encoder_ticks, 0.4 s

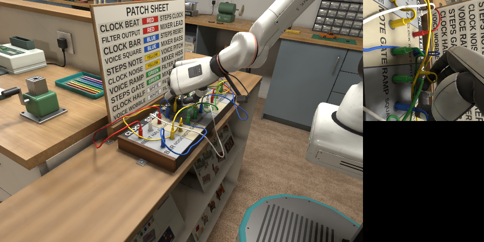R joints -30 14 131 70 -29 -85, 593 178 52, 40 -46 -79, 77 64 1, 0, tips 23 53 155, 26 78 158, 9 64 89, -14 61 79, -31 60 72. Torso joints 459. Base. Camera 245 830 421, 40 -76 -51, -87 -50 6
1705,2207,3535,2846,1717,1078,0,23,53,155,26,78,158,9,64,89,-14,61,79,-31,60,72,459,0,0,2048

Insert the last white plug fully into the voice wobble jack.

1707,2220,3538,2822,1712,1107,0,26,72,145,30,58,146,9,64,89,-15,61,80,-31,60,72,459,0,0,2048
